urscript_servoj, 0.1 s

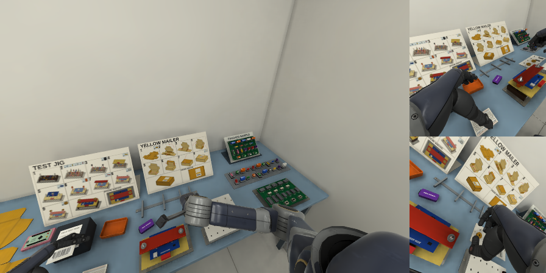R joints 38 47 -89 115 15 -93 64, 434 -72 141, 0 0 -100, 100 1 0, 14, tips 18 26 107, 17 68 108, 6 43 74, -10 41 66, -21 39 59. L joints 100 38 -77 95 89 -77 -27, 412 303 147, 0 -56 -83, -94 29 -19, 96, tips 15 12 123, 21 -106 124, 4 -106 125, -13 -107 122, -28 -104 102. Torso joints 651. Base. Camera 117 -30 715, 80 -30 -53, -35 -94 0
servoj([0.6631, 0.8166, -1.5596, 2.0147, 0.2652, -1.6164, 1.1164]) # right
rq_move(217) # right
set_thumb([0.018, 0.026, 0.107]) # right
set_index([0.017, 0.068, 0.108]) # right
set_middle([0.006, 0.043, 0.074]) # right
set_ring([-0.010, 0.041, 0.066]) # right
set_little([-0.021, 0.039, 0.059]) # right
servoj([1.7460, 0.6654, -1.3360, 1.6500, 1.5615, -1.3437, -0.4743]) # left
rq_move(0) # left
set_thumb([0.015, 0.012, 0.123]) # left
set_index([0.021, -0.106, 0.124]) # left
set_middle([0.004, -0.106, 0.125]) # left
set_ring([-0.013, -0.107, 0.122]) # left
set_little([-0.028, -0.104, 0.102]) # left
set_torso([0.651])
set_base([0.000, 0.000, 0.0000])

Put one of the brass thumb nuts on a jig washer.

servoj([0.6641, 0.8150, -1.5615, 2.0143, 0.2628, -1.6157, 1.1171]) # right
rq_move(215) # right
set_thumb([0.018, 0.025, 0.109]) # right
set_index([0.017, 0.069, 0.111]) # right
set_middle([0.006, 0.043, 0.076]) # right
set_little([-0.022, 0.039, 0.059]) # right
